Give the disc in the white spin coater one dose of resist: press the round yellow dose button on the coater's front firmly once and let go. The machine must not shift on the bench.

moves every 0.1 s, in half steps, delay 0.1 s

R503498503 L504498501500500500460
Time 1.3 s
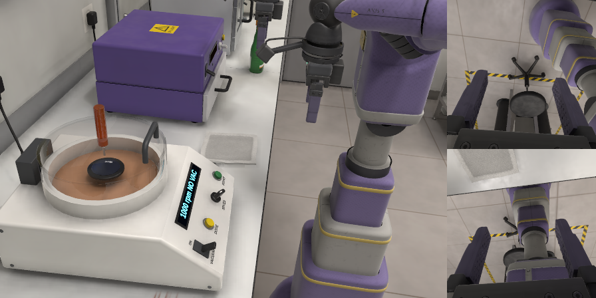C533 R529591503500600500516500599068e553553553 L546595425500600500516500599068e595543398

L492508491501500507460
R504500501 L472524474501498516460
L455540460503498523460
L443550450504498527463
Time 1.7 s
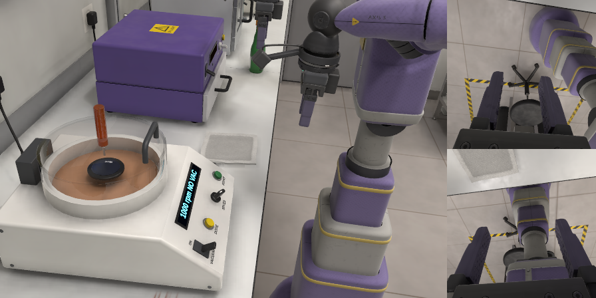C533 R529591503500600500516500599068e553553553 L539600419490599502516500599022e596544398

L437552444504496530500
L434554444502496531500
L434554444501496530500
L437554444501498530500
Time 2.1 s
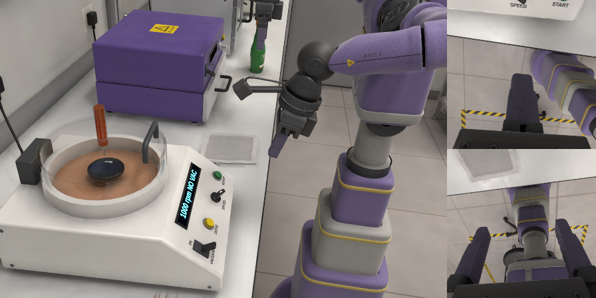C533 R529591503500600500516500599068e553553553 L524613407469595504513500599000e592550396

L438552443502498531500
L436552443502496531500
L443546450501496527500
L457534461501496524500
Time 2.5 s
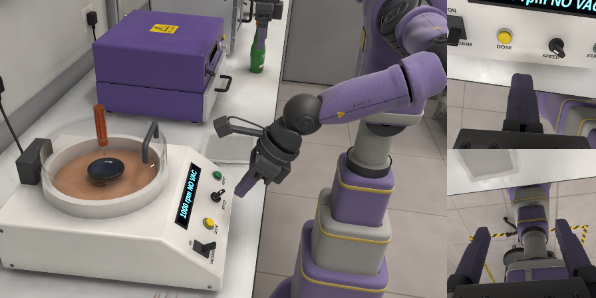C533 R529591503500600500516500599068e553553553 L510625394449586506511500599000e586560396

L475520477500498517500
L492506491
hold
hold
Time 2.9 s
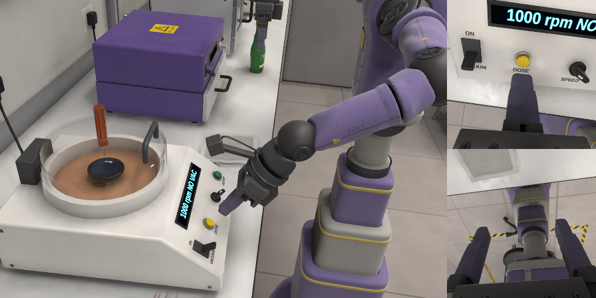C533 R529591503500600500516500599068e553553553 L506627391443582506511501599000e584563396

hold
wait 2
L506496506501500501500
hold
L506498503500500500500
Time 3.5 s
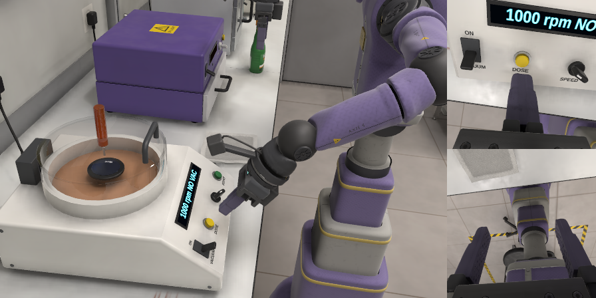C533 R529591503500600500516500599068e553553553 L507627391443582506510500599000e584562396

hold
hold
L493510504
L483522505
L480528505
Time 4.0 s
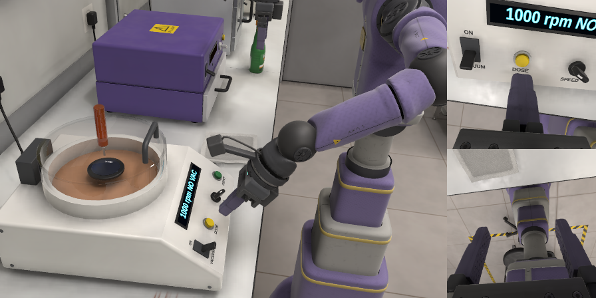C533 R529591503500600500516500599068e553553553 L505629391443582506511500599000e582565397

L483526505
L487522507
L491516506
L494510503
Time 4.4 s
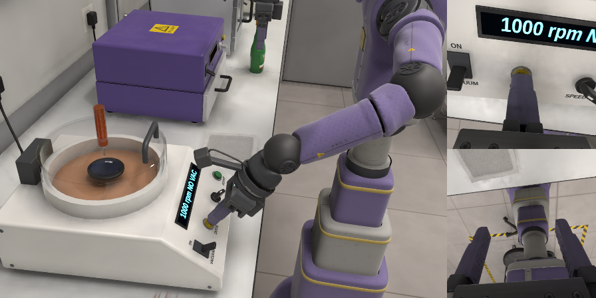C533 R529591503500600500516500599068e553553553 L501635392443582506511500599000e578571398

L497508503
L496508501
hold
hold
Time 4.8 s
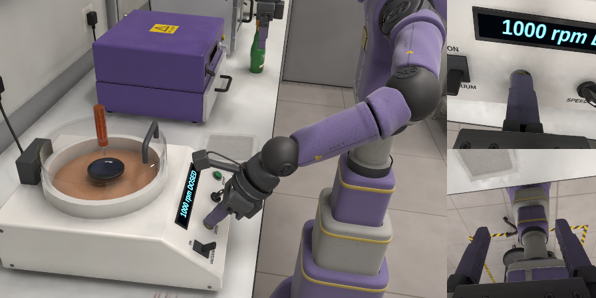C533 R529591503500600500516500599068e553553552 L501636392443582506510500599000e577572399

hold
L508490500
L521468499
L533442499
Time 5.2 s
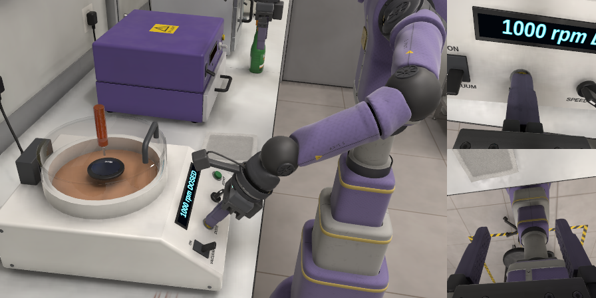C533 R528591503500600500516500599068e553553553 L501634392443582506511500599000e579569398

L542424500500500500540
L541418502500500500540
L531422503500500500540
L518438502500500500540
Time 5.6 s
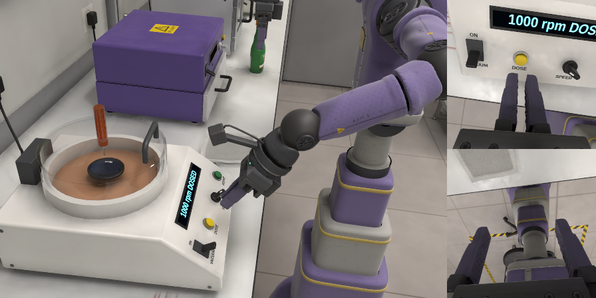C533 R529591503500600500516500599068e553553553 L509618391443582506510500599022e588556396

L510454502500500500539
L507474501
hold
hold
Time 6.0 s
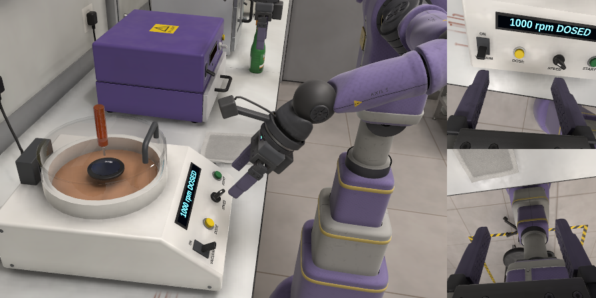C533 R529591503500600500516500599068e553553553 L510611391443582506510500599068e591553396

hold
hold
hold
hold
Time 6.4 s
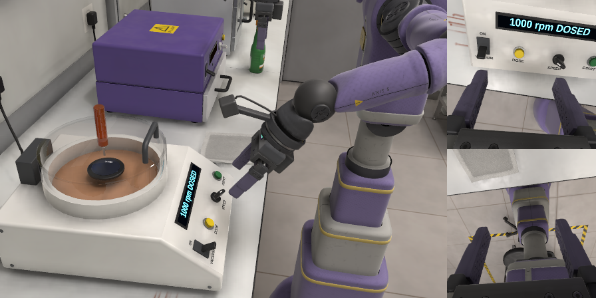C533 R529591503500600500516500599068e553553553 L510610391443582506510500599068e591553396

hold
hold
hold
hold
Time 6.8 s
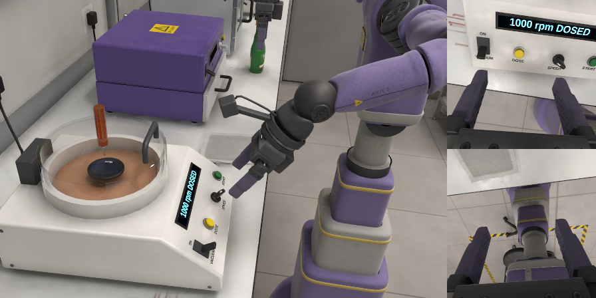C533 R529591503500600500516500599068e553553553 L510611391443582506510500599068e591553396

done
